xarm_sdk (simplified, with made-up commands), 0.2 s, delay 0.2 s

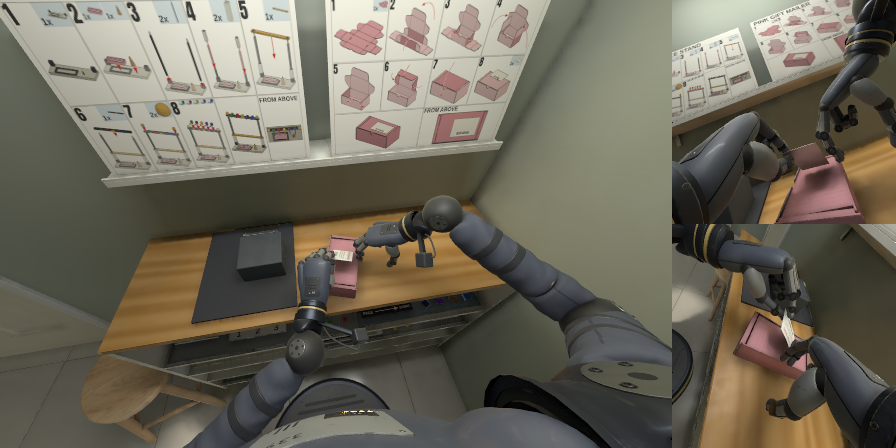R 432 -166 907, 0 0 -100, 46 89 0, 62, tips 15 8 124, 24 85 125, 6 86 125, -10 40 66, -21 39 59. L 437 -48 937, 77 -35 -53, -58 -3 -82, 0, tips 15 -38 124, 17 -51 125, 7 -43 68, -10 -41 61, -21 -40 55. Base. Head -9 49. Camera 127 -12 1421, 65 -10 -75, -15 -99 0
right.set_servo_cartesian([432.5, -165.6, 906.8, -179.9, 0.2, 152.5])
right.set_gripper_position(552)
right.move_thumb(15.3, 8.3, 124.1)
right.move_index(23.5, 85.5, 125.1)
right.move_middle(6.0, 85.9, 125.3)
right.move_ring(-9.7, 40.0, 66.3)
right.move_little(-21.3, 38.8, 59.4)
left.set_servo_cartesian([437.0, -48.2, 936.6, -123.1, -13.1, -105.8])
left.set_gripper_position(0)
left.move_thumb(15.4, -37.8, 123.7)
left.move_index(16.8, -50.8, 124.7)
left.move_middle(6.7, -43.5, 68.4)
left.move_ring(-10.3, -41.0, 61.1)
left.move_little(-21.5, -40.5, 55.2)
base.move(0.0, 0.0, 0.0)
head.move(-8.7, 48.8)

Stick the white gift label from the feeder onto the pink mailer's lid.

right.set_servo_cartesian([432.7, -165.3, 906.2, -179.8, 0.0, 152.6])
right.set_gripper_position(551)
right.move_thumb(15.4, 8.4, 124.1)
right.move_index(23.5, 85.4, 125.1)
right.move_middle(6.5, 86.6, 125.1)
right.move_ring(-9.7, 40.0, 66.4)
right.move_little(-21.2, 38.8, 59.4)
left.set_servo_cartesian([426.4, -44.2, 913.2, -123.3, -13.0, -105.8])
left.move_thumb(15.5, -40.4, 122.9)
left.move_index(16.8, -48.0, 123.6)
left.move_middle(6.6, -43.5, 69.0)
left.move_ring(-10.0, -40.9, 61.2)
left.move_little(-21.1, -40.5, 55.2)
base.move(0.1, 0.0, 0.0)
head.move(-8.6, 48.7)
